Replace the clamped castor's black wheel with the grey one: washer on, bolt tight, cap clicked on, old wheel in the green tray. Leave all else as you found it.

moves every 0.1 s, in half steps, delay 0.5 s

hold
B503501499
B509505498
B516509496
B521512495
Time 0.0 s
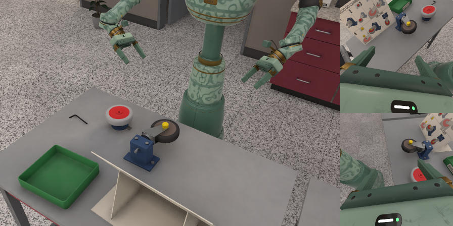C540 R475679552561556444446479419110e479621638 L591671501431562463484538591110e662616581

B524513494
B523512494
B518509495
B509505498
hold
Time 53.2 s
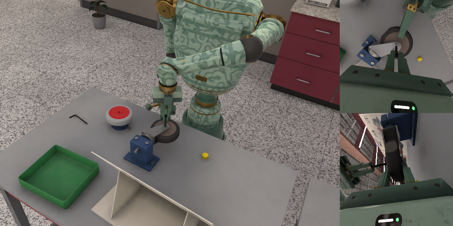C540 R511724496499500400500600500032e523710623 L510702487499600500599501512010e579623488

R504478558504500498500
R464460544508502500500
R428444530512504500500
R410442521514504500500
R404448519514506500500
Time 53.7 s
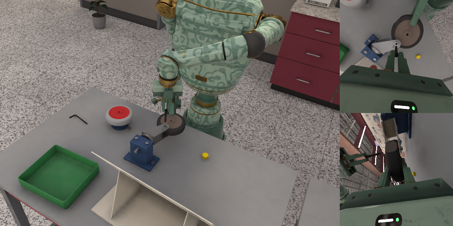C540 R519724510500501400500600501032e529705637 L510697488499600500599501512010e580621488

R400458515512516498500
R394470511510526496500
R386478509510530496500
R382482509510532496500
R382484509510532496500
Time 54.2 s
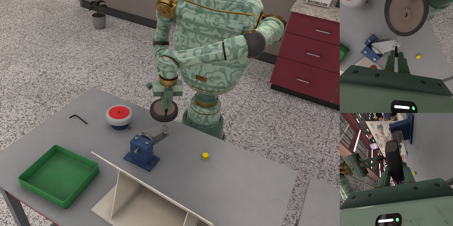C540 R503713521496513401501599513032e487700646 L510697488499600500599501512010e580621488

R382484509510532496500
R382484511512532498500
R382484511512532498500
R382484507510534496500
R384484503510532496500
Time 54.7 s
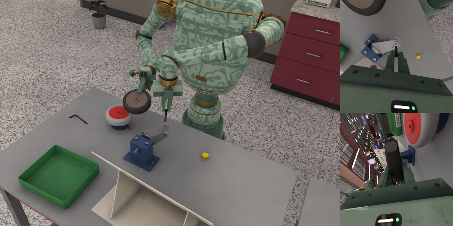C540 R474706524474525407509597523032e475694647 L510697488499600500599501512010e580621488

R394488491510526496500
R402492475510522494500
R412496459512516492500
R420500447512508492500
R426502438510506490500
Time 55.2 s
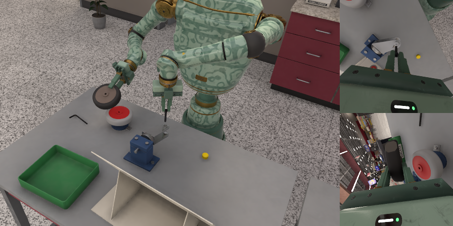C540 R443703526450537422522593530032e465691640 L510697488499600500599501512010e580621488

R428500432510506490500
R428500430510504490500
R428502430510504490500
R430502430510506490500
R436500434510504490500
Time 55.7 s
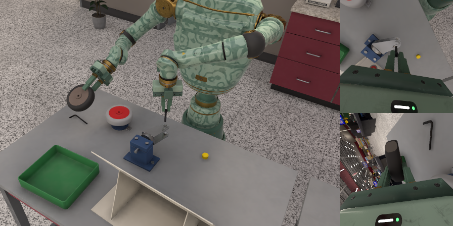C540 R418703517442550435533587537032e454689621 L510697488499600500599501512010e580621488

R462498460504502494500
R490496486
hold
hold
hold
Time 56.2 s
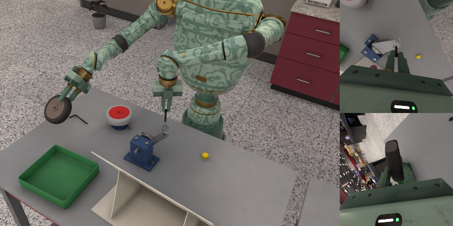C540 R398705498445563445544578545032e449683594 L510697488499600500599501512010e580621488

hold
hold
R502496500
hold
hold
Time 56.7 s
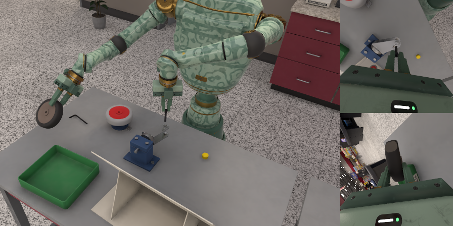C540 R395705494446564445545577545032e449682592 L510697488499600500599501512010e580621488

hold
B501500502
B505499507
B509498515
B514497522
B518496528
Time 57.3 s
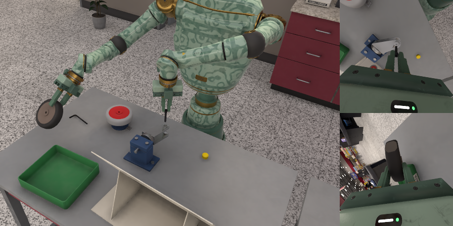C540 R395705494446564445546577545032e449682591 L510697488499600500599501512010e580621488

R500498498 B520496533
B522496536
B523495537
B522495536
B521496534
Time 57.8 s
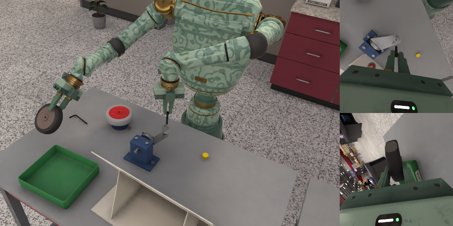C540 R398704481449564443543577548032e446682579 L512697481499600500599501517010e583621484

B519496529
B515497523
B510498516
B505499509
hold
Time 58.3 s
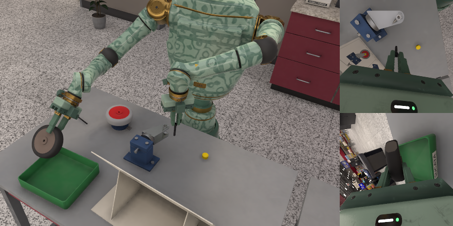C540 R407705449457564436536576553032e442682553 L521698464499600500595501530010e590621477

hold
hold
hold
R494542490
R488582482
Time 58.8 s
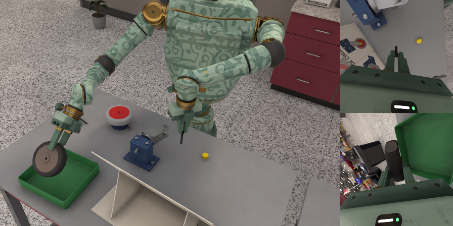C540 R413705434462564434533576555032e441682542 L526698457499600500593501536010e593621475

R492586488
R498568498
R500548502
R502528504
R504516504504500498500
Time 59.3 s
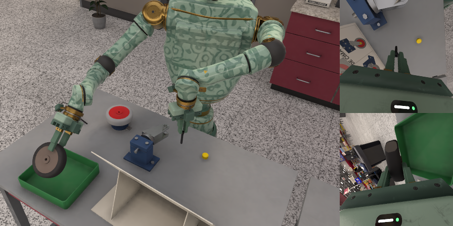C540 R412711433462564434533576555032e443683540 L526697457499600500593501536010e593621475

R504514506508500496508
R504516508510500494500
R506524510514500492513
R504526508516500490500
R502514504514500492515
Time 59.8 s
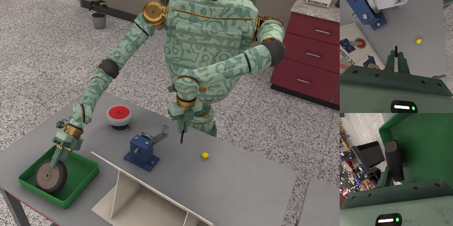C540 R411726432462565434533576556032e446685539 L526697457499600500593501536010e593621475

R504510506512500494500
R506510508510500494515
R504510508510500494500
R504510506510500494515
R504512506510500494500
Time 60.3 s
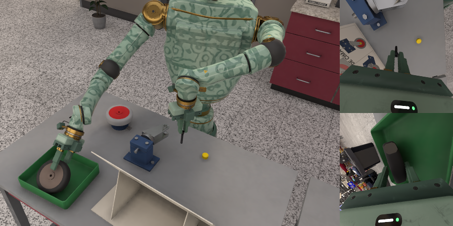C540 R412730433465572440537569562059e447684536 L526698457499600500593501536010e593621475

R504510506510500494500
R502504504
hold
hold
hold
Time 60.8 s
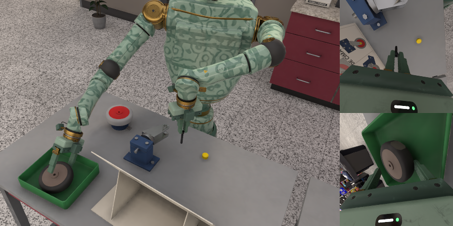C540 R413734435469579448540561569090e448682533 L526697457499600500593501536010e593621475

hold
R500498502
hold
R500496504
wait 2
R500498500
R500494500
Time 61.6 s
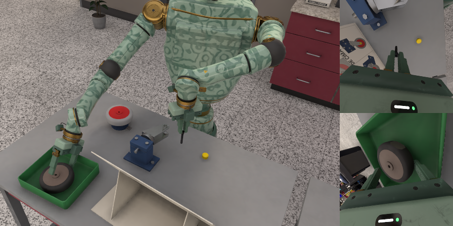C540 R413735435471582450541558571090e448682532 L526697457499600500593501536010e593621475

R504470506
R508444514
R510434518
R512438518500500500492
R512446520494500504500
R512454520488500508489
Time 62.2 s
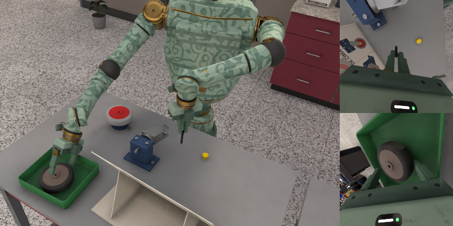C540 R413734436471582450541557571090e447682534 L526697457499600500593501536010e593621475

R512460522482500510500
R512464524480500512489
R514466524478500512500
R514468522480500512500
R510480514488500508500
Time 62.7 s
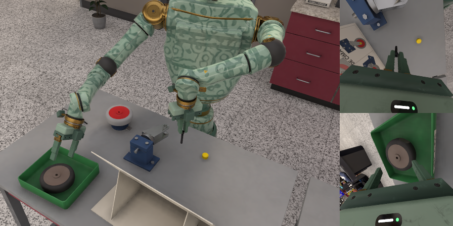C540 R416718440469579448540561568071e442683542 L526697457499600500593501536010e593621475

hold
R500498500
hold
B499500499
B494502490
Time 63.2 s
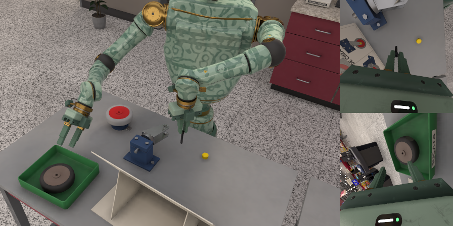C540 R419708446461565434533576556060e439686554 L526697457499600500593501536010e593621475

B485505473
R502496506 B476507456
B469509445
B467511441
B469510445
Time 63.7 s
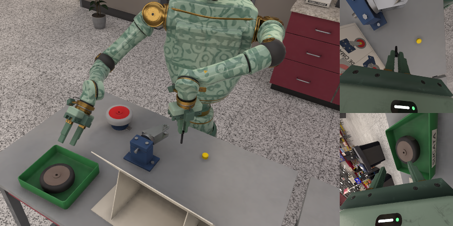C540 R419708447461564434533577555060e440686557 L525698457499600500593501536010e593621476

B476508457
B486505474
hold
hold
hold
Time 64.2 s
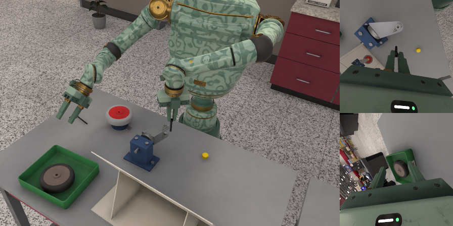C540 R407708488449564442542577548060e447686593 L513697479499600500598501518010e582621484

hold
hold
hold
hold
R542500520494496504500 L500500508
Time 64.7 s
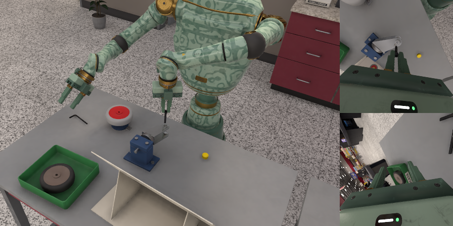C540 R404708502446564446545577546060e450686602 L510698485499600500599501512010e580621486

R584500541490490508500 L500500514
R600502549488488510500 L502498512
R602504547486488510500
R600504545486490510500
R600502545488490510500
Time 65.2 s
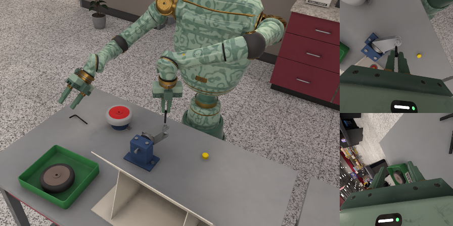C540 R405708502446564445545577545060e451687605 L510698486499600500599501512010e580621486

R600502547488488510500
R600502547486488510500
R600502545486488510500
R598504539488490510500
R584512533490490508500
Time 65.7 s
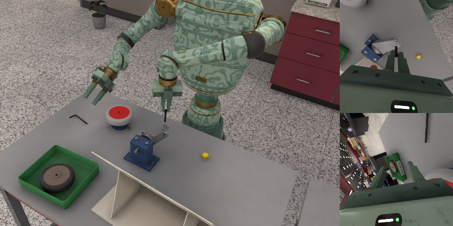C540 R432709515447552433533586540060e459692625 L510698487499600500599501512010e579621486

R568522528492492506500
R552542536498496502500
R538552542502498498500
R522536530
hold
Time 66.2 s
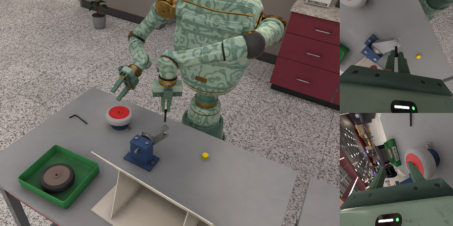C540 R458710526450539423521592532060e472695641 L510698487499600500599501512010e579621486

hold
hold
R492524492488502508500
R488548482476502516500
R488544474482498512500
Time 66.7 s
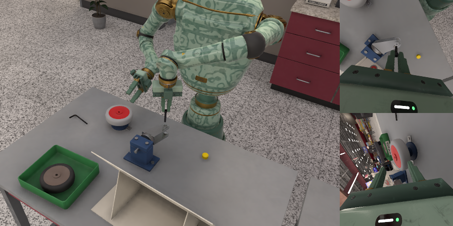C540 R468720534452537420519593532060e479694649 L510697487499600500599501512010e579621486

R484528466
R476518460
R476514460500500500490
R486502476
R496490494500500498489
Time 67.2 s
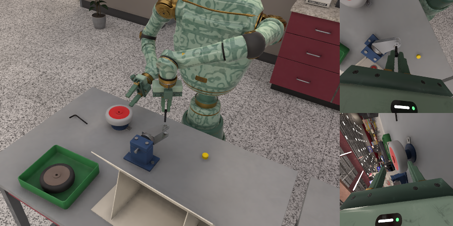C540 R466726532449526418513597522060e485698647 L510698487499600500599501512010e579621486

R500486500
R500488500
R500490500
hold
hold
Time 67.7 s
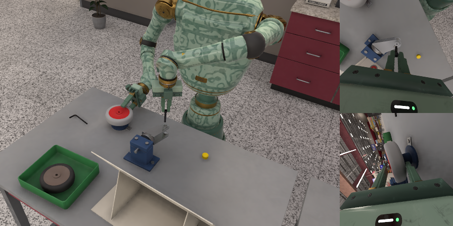C540 R462729523450524417512597521039e483701640 L510698487499600500599501512010e579621486

R502500502500500502461
hold
R500500500500500500500
hold
hold
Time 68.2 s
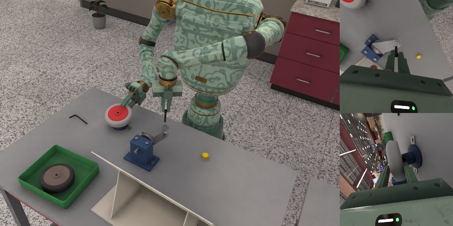C540 R461727523450524417513597521039e482701640 L510698487499600500599501512010e579621486

hold
R502478500 L502512500
R506458500500498500500 L502522500
R528456502496492502500 L502514500
R558468508490484504500e502490520
R586484513486478506500e516492526
R606496513482472506500e526494526
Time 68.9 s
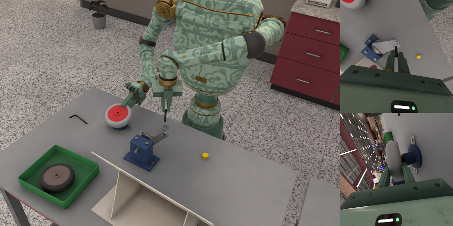C540 R462727523450524417513597521032e482700640 L510698487499600500599501512010e579621486

R614502515482470506500e526496522
R616504513484468506500
R610506503486470504500
R602508489486474502500
R590508473490478502500
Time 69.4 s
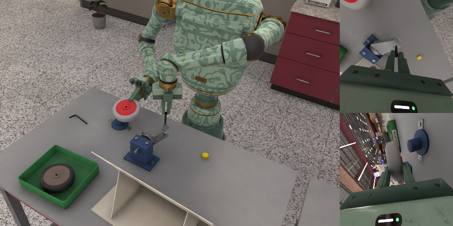C540 R476719525461517410507599516032e484698646 L510700487499600500599501512010e579622486

R582510463494480502500
R578512455496480500500
R570510454496482500500
R544504472
R516500490
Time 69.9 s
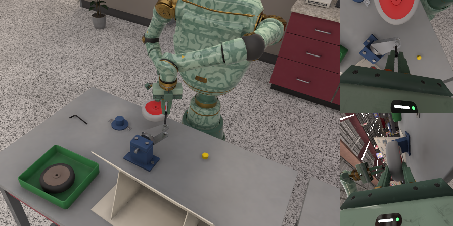C540 R505721525486503401501600503032e488701643 L510700487499600500599501512010e579622486

L500500502
hold
R500498500498500500500
hold
R492498494
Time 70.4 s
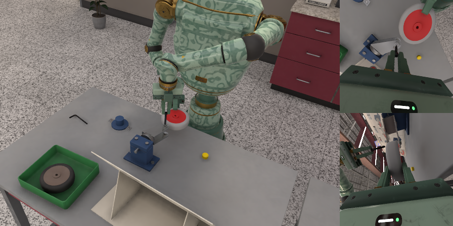C540 R522724516499501400500600501032e492706634 L510701487499600500599501512010e579622486

R480498480498500500500
R474500468502500500500
R474498462508500500500
R480494464512500500500
R484496470510500500500
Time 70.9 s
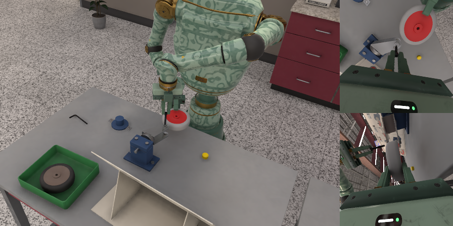C540 R522724515499501400500600501032e491706634 L510701487499600500599501512010e579623486

R486500476508500500500
R486500480
R490502484
R490502486
R494502490
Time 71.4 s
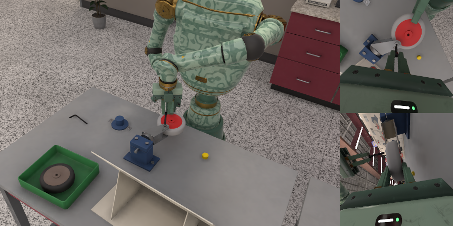C540 R516723507500507400500600507032e492708629 L510701487499600500599501512010e579623486

hold
hold
hold
R492504488490502500500
R488506480484502500500
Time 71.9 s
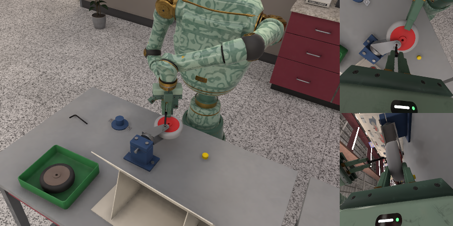C540 R513723502500509400500600509032e490708625 L510701487499600500599501512010e579623486

R492504482488500500500
R492500486494500500500
R492498488496500500500
R492498486
hold
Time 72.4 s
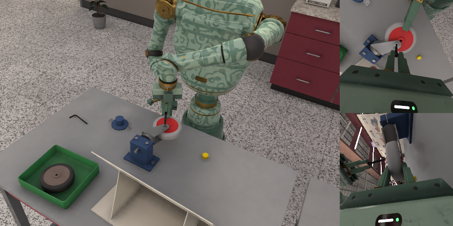C540 R512724500499503400500600503032e494710624 L510701487499600500599501512010e579623486

hold
hold
hold
hold
hold
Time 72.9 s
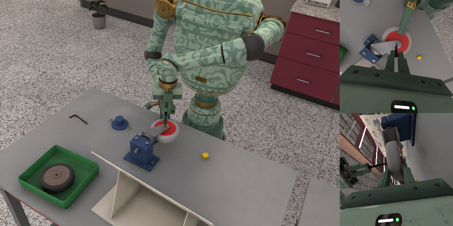C540 R509724496499500400500600500032e491710620 L510701487499600500599501512010e579623486

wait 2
R502498502 L502510502
L502520504500500498500
L502520502
L500514500
L500512500
L500510500
L502506502
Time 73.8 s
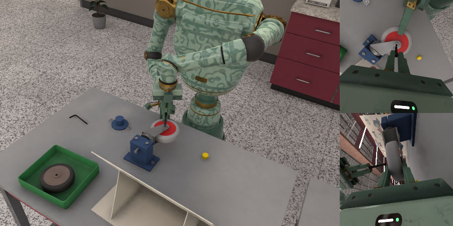C540 R510724496499500400500600500032e491710620 L510703488500600500599500512010e579624486

hold
hold
hold
hold
hold
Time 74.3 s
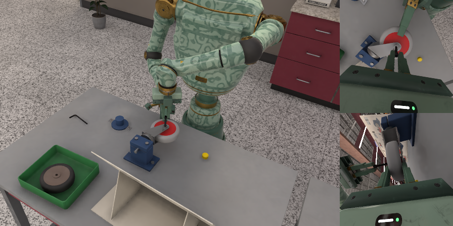C540 R510724496499500400500600500032e491710620 L510706488500600500599500512010e578626486

L500498500
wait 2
L502518500498504500500
L502536500498508500500
L500540500500508500500
L500536500500506500500
L500528500
L502518500
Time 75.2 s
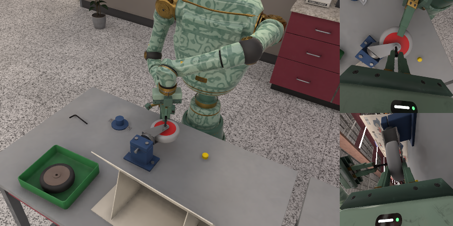C540 R510724496499500400500600500032e491710620 L510708488500600500599500511010e578627486

L502510502
hold
hold
R500498500500500500528 L500504500500544500500
L500504500500588500500
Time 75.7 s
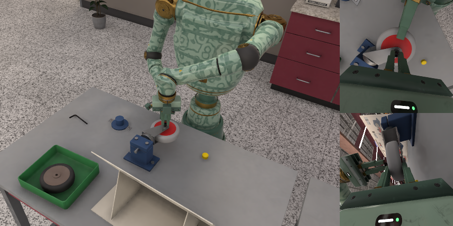C540 R510724496499500400500600500032e491710620 L510716488500600500600500506010e577633486

L500504500500604500500
L500504500500606500500
L498504500500608500500
R500500508 L498504502500606498500e504520500
R500500542 L498504502500606500500
R496498570502500500500 L496504502500604500500
